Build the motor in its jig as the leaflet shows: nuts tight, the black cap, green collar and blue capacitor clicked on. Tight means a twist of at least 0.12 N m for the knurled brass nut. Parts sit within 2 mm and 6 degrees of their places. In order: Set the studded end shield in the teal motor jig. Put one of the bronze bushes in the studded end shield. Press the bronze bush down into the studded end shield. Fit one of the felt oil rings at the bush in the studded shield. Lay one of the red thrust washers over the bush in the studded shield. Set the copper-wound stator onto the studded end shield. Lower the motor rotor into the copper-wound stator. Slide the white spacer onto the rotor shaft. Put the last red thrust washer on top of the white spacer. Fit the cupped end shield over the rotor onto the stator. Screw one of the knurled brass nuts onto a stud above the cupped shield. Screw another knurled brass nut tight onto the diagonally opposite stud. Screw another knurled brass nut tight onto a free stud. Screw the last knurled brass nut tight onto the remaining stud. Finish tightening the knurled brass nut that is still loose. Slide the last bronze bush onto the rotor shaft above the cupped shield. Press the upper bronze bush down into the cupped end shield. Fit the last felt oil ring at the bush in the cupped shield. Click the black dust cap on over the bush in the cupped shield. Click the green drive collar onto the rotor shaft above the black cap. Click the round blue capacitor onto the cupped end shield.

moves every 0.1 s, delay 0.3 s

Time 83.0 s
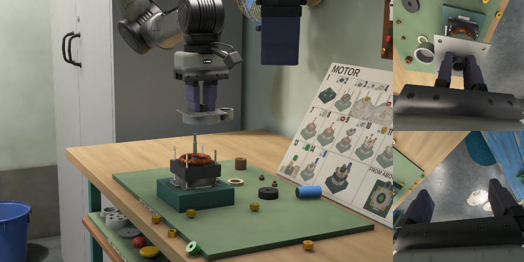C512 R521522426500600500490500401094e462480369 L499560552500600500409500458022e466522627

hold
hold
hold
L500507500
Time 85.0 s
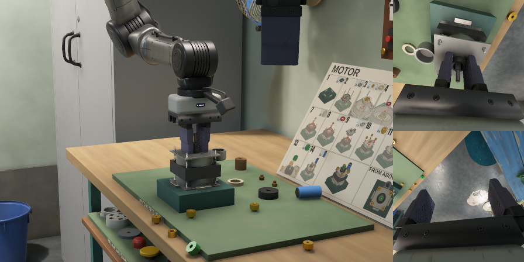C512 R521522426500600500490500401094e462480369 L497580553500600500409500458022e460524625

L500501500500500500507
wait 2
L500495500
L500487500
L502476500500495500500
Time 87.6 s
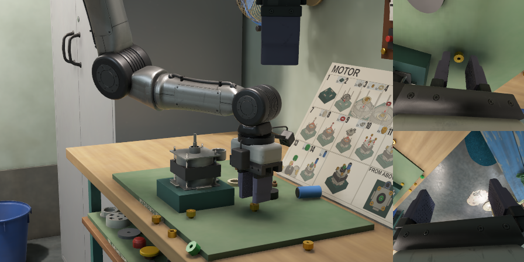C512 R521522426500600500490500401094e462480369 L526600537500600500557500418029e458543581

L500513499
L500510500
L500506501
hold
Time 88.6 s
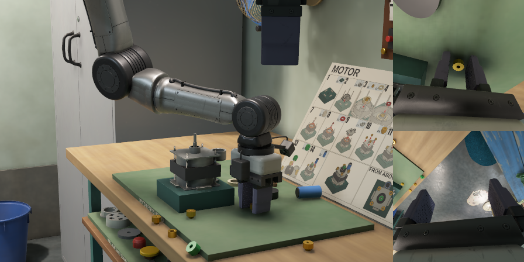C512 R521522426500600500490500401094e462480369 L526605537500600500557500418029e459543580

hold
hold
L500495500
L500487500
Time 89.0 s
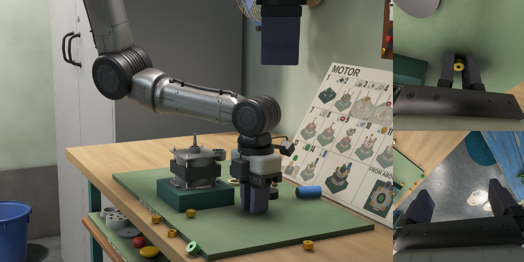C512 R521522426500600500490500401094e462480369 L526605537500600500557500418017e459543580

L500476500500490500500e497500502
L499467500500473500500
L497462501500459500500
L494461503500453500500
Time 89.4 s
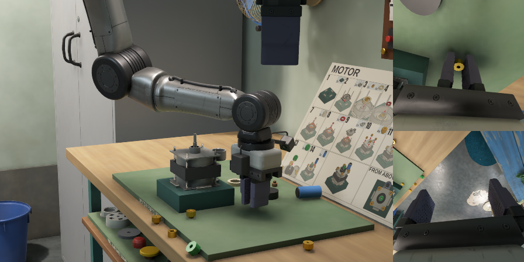C512 R521522426500600500490500401094e462480369 L526600537500600500561500421017e458543581

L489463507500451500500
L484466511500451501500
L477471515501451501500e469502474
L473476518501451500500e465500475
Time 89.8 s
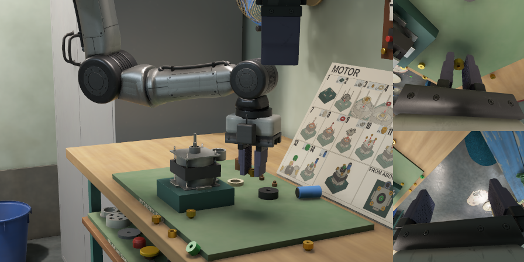C512 R521522426500600500490500401094e462480369 L524584539501600499596499473016e449545572

L471484519500453500500e463497473
L472492518500456501500e465495472
L479502514501467501500e474495479
L488510508501482500500
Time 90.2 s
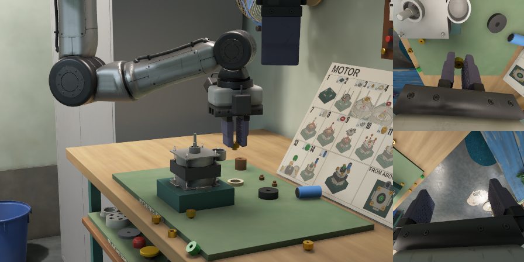C512 R521522426500600500490500401094e462480369 L513573546500600499591500542016e435545561

L496511503
L499506500500499500500
hold
L500500500
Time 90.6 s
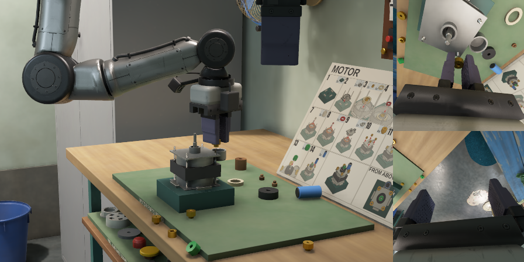C512 R521522426500600500490500401094e462480369 L507576550500600500574500568016e427544555

hold
L500501500
L499503500
L498505501
L499505501
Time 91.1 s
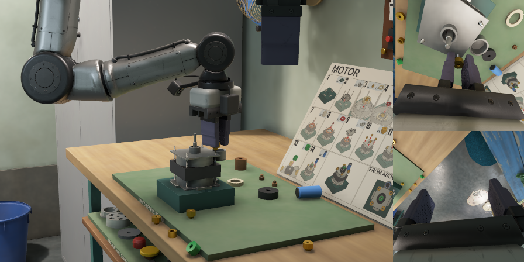C512 R521522426500600500490500401094e462480369 L507576550500600500573500568016e427544555

L500504500
L500502500
hold
hold
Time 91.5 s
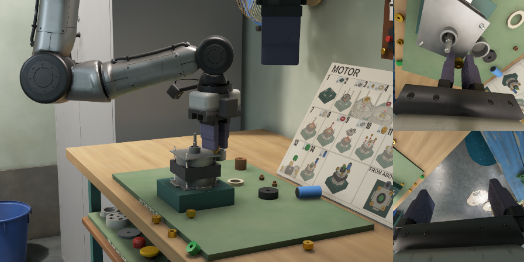C512 R521522426500600500490500401094e462480369 L507578550500600500573500568016e426544555

L500502500500522500500
L500502500500544500500e507505544
L501502501500554500500
L501502500500554500500
L501502500500554500500e517498551
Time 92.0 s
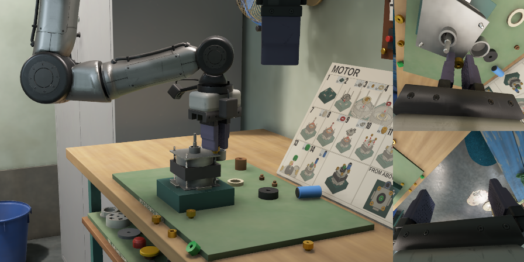C512 R521522426500600500490500401094e462480369 L507578550500600500580500560016e427544558

L501502500500554500500
L501502500500555500500
L501502500500555499500
L501502499500555499500
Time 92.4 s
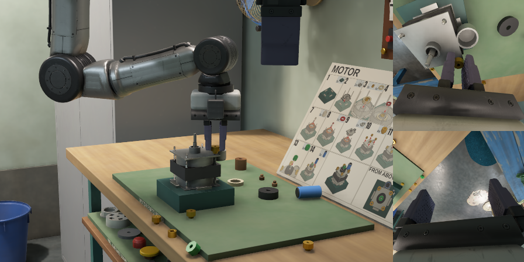C512 R521522426500600500490500401094e462480369 L507578550500600500597500477016e435544584

L501502499501555500500
L500502499501555500500
L500502499500555500500e530483534
L500502499500555500500
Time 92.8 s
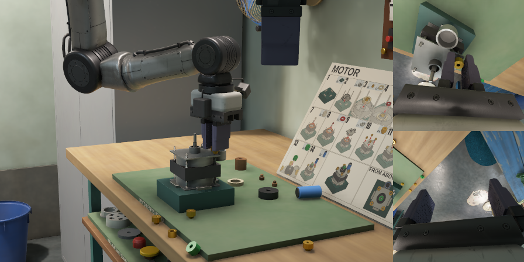C512 R521522426500600500490500401094e462480369 L508578550500600500552500414016e445540601

L500502499500555500500
L500502499500554500500
L500502499500554500500
L499502499500555500500
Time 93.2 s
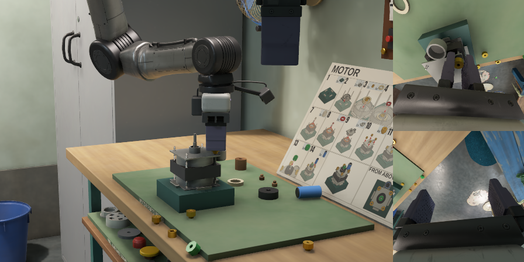C512 R521522426500600500490500401094e462480369 L508578549500600500485500401016e454535611

L499502499500555500500
L499502499500555500500
L499502499500555500500
L499502499500555500500
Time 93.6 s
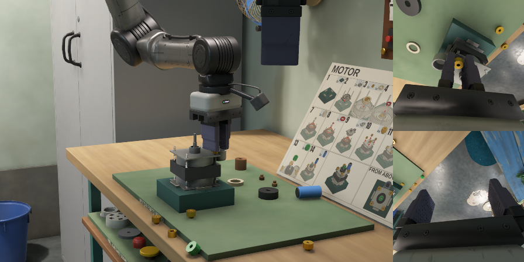C512 R521522426500600500490500401094e462480369 L508578549500600500420500441016e465528619

L499502499500555500500
L498502499500555500500
L498502500500555500500
L498502500500555500500
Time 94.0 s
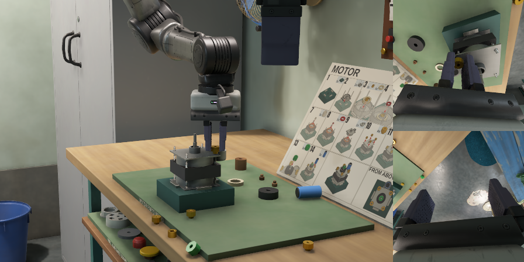C512 R521522426500600500490500401094e462480369 L507578549500600500401500515016e474521623

L499502500500554500500
L499502500500554500500
L499502500500555500500
L499502500500555500500
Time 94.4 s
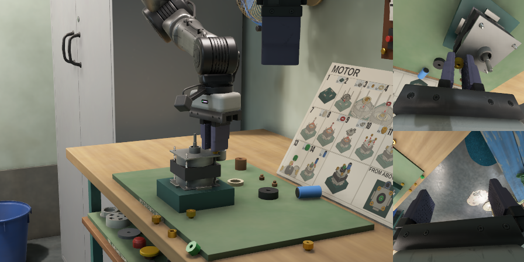C512 R521522426500600500490500401094e462480369 L507578549500600500441500581016e483514625

L499502500500555500500
L499502501500555500500
L499502501500555500500
L499502501501555500500
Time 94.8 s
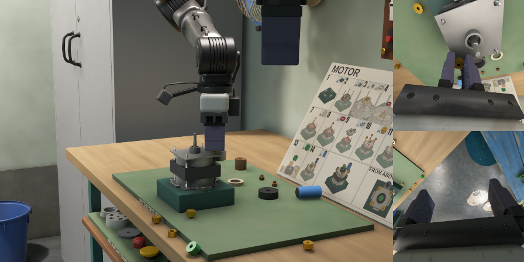C512 R521522426500600500490500401094e462480369 L507578549500600500516500599016e490508626

L499502500501551500500
L499502500500532500500
L499502500500513500500
hold
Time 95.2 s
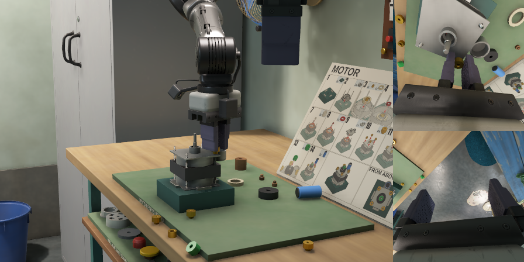C512 R521522426500600500490500401094e462480369 L507578550500600500587500550016e498501625

hold
L499502500500500501510
L499502500500501501507
hold
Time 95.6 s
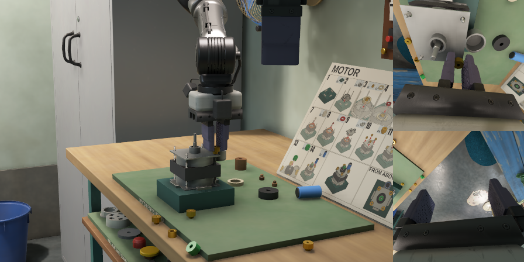C512 R521522426500600500490500401094e462480369 L507578550501600500595500532016e499500624

L499502500500496500500
L500501500500477500500
L500500500500457500500
L500500500501447500500
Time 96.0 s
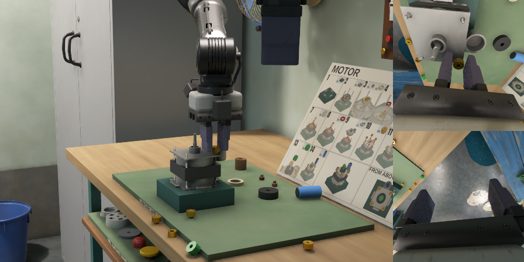C512 R521522426500600500490500401094e462480369 L507579550500600500594500533026e499500624

L500500500500444500500
L500500500500444500500
L500500500500445500500
L500500499500445500500
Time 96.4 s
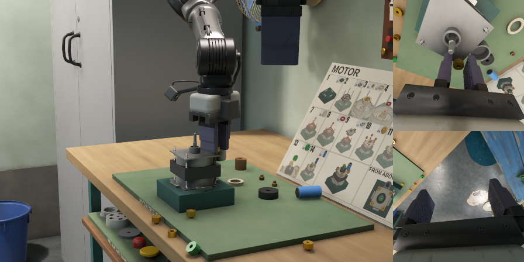C512 R521522426500600500490500401094e462480369 L507579550500600500559500581023e495504625

L500500500500444500500
L500500500500444500500e480517498
L500500500500445500500
L500501499500445500500
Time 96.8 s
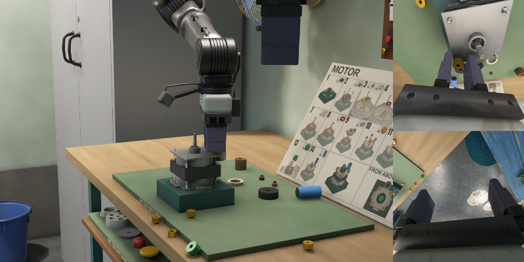C512 R521522426500600500490500401094e462480369 L507578550500600500472500596023e486511626

L500500499501445500500
L500500500500444500500
L500500500500444500500
L500501500500444500500
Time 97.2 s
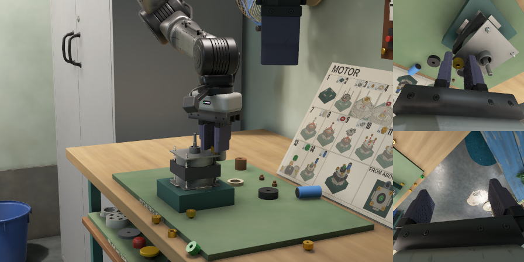C512 R521522426500600500490500401094e462480369 L507579549500600500411500545023e478518624

L500501500500445500500
L500500500500445500500
L500500500500445500500
L500500499500444500500
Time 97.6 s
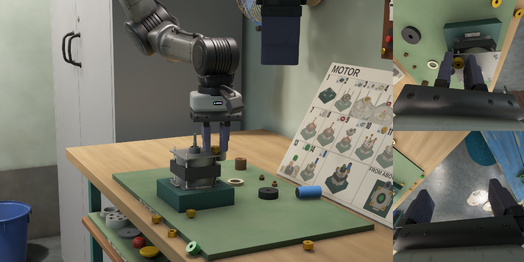C512 R521522426500600500490500401094e462480369 L507579549500600500403500476023e471523622

L500500500500444500500
L500500500500445500500
L500500500500445500500
L500500499500445500500
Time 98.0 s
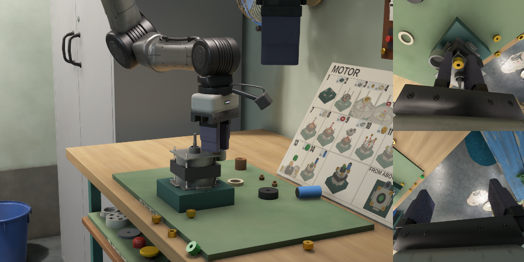C512 R521522426500600500490500401094e462480369 L507579549500600500460500408023e458532615

L500500500501445500500
L500500500501444500500
L500500500500444500500
L500500500500445500500
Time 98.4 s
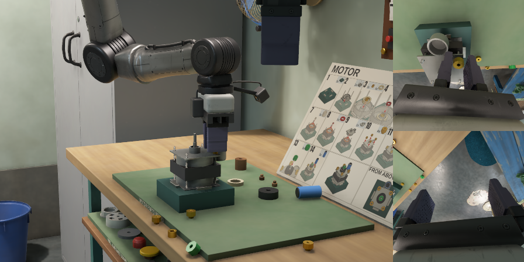C512 R521522426500600500490500401094e462480369 L507578549500600500529500404023e449537607

L500500500500445500500
L501500499500445500500
L500500499501445500500e481504452
L500500500501445500500
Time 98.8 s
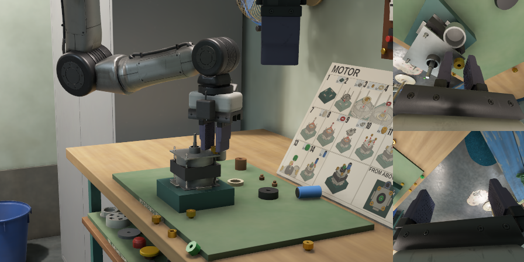C512 R521522426500600500490500401094e462480369 L507578550500600499594500465023e435544586

L500500500501445499500
L501500499500445499500e490496449
L501500499500449500500e495495460
L501500500500468500500
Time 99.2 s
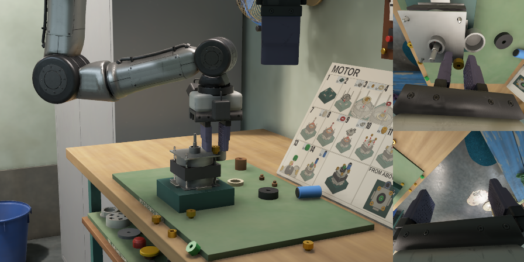C512 R521522426500600500490500401094e462480369 L507579550499600500594501535023e429545570

L501499500501488500500
L500500500
Le500501504
L500500500
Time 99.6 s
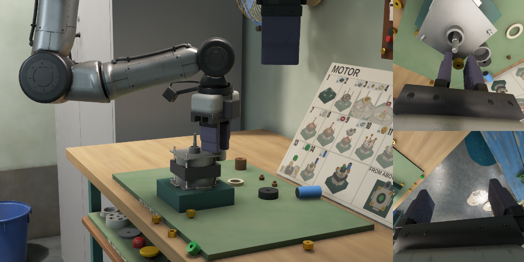C512 R521522426500600500490500401094e462480369 L507579550500600500558501581023e426543553

hold
L500500500500500500486
hold
hold
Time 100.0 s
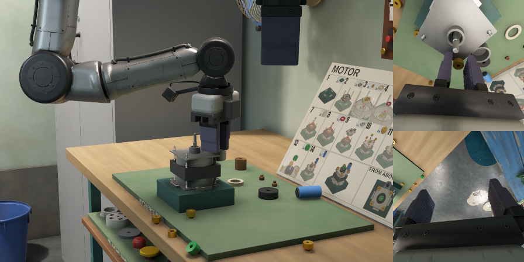C512 R521522426500600500490500401094e462480369 L507579550500600500558500581023e427543554

L500500500500501500500
L500500500500505500500
L500499500500523499500
L501499500500543499500e506505542
L501499500500553500500
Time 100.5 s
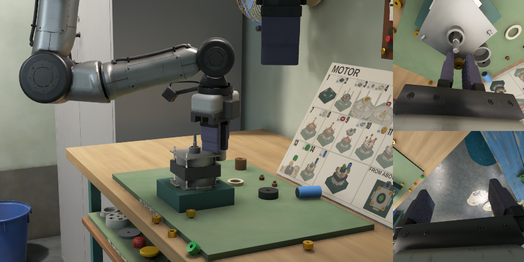C512 R521522426500600500490500401094e462480369 L507579549500600500558500581017e427543554

L501500501500556500500
L500500500500556500500e517499553
L500500500500556500500
L500500501500556500500
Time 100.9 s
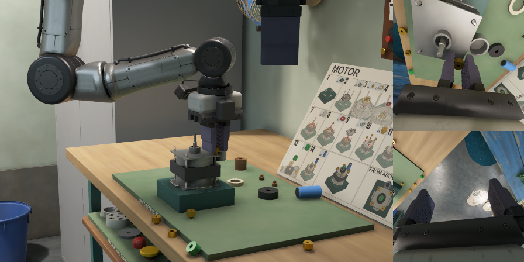C512 R521522426500600500490500401094e462480369 L507579549500600500591500542016e429545568

L500500501500556500500
L500500501500555500500
L500500501500556500500e529486541
L499500501501556500500
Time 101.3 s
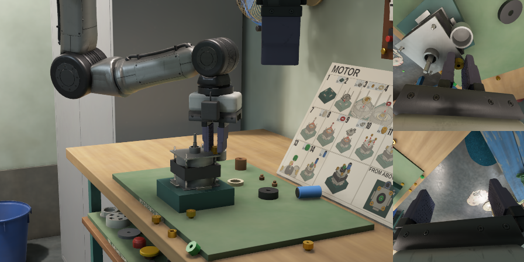C512 R521522426500600500490500401094e462480369 L507579549500600500592500462016e436544589

L499500501501556500500
L499500500500555500500
L499500500500556501500
L499500501501556500500
